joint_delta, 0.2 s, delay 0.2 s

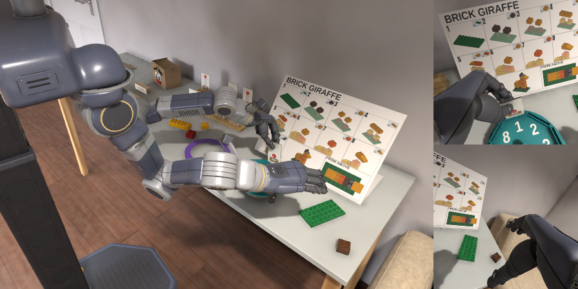R joints -1 24 72 121 28 -87 -37, 399 -470 198, 49 -4 -87, 77 -45 45, 96, tips 15 -12 123, 21 106 124, 4 106 125, -13 107 122, -28 104 102. L joints -44 51 -6 51 -22 -62 75, 578 -242 125, 16 -45 -88, -97 -24 -5, 0, tips 15 -39 124, 24 -51 125, 6 -52 124, -10 -43 56, -22 -42 51. Torso joints 553. Camera -80 -779 710, 50 64 -58, 79 -61 1

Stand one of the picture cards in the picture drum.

L466532485444409422623500t502484494i497509496m500505497r500501500l500500500
